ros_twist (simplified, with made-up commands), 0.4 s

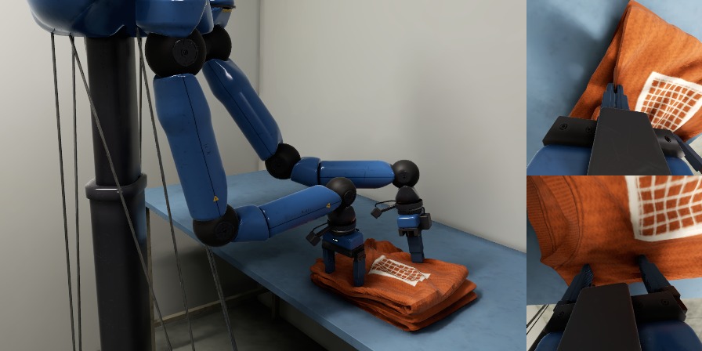R 444 7 848, 10 10 -99, 70 -72 0, 85. L 640 82 870, 21 -11 -97, -44 -90 0, 4. Base. Camera 299 -1233 1435, -5 96 -26, 100 5 1

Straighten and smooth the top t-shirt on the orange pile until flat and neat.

right_twist: {linear: {x: 0.000, y: 0.000, z: 0.000}, angular: {x: 0.00, y: 0.00, z: 0.00}}
right_gripper: {position: 0.085}
left_twist: {linear: {x: 0.010, y: 0.005, z: 0.018}, angular: {x: 0.02, y: 0.00, z: -0.09}}
left_gripper: {position: 0.006}
cmd_vel: {linear: {x: 0.000, y: 0.000}, angular: {z: 0.000}}
